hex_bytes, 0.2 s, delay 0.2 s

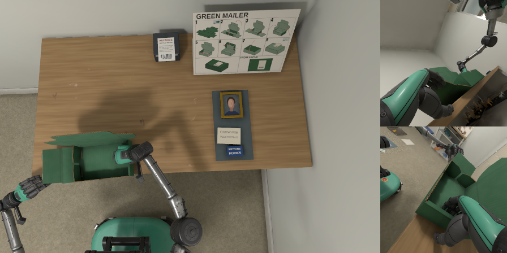R -267 1109 53, 5 100 1, -100 5 -7, 59, tips 15 10 124, 22 86 125, 3 82 125, -12 83 121, -27 85 109. L -614 1099 -51, 79 31 53, -35 94 -2, 51, tips 15 -13 125, 21 -81 126, 4 -78 125, -12 -81 121, -28 -83 109. Base. Camera 1928, 0 98 18, 100 0 0

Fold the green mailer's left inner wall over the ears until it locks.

80080080080080080056E8008008007F47E580280080080080080080080080080079E6CA8977038D07F1745800800800800800800800800800800800800800800800800800800
